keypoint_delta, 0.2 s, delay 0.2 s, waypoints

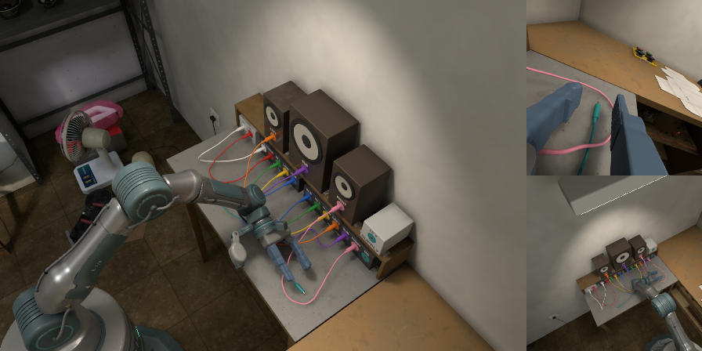R 45 1104 517, 47 37 -80, -82 -14 -55, 47. Base. Camera 1167, -2 78 62, 100 3 0

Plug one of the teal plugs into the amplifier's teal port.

R500505499501501500501501499 B500500500
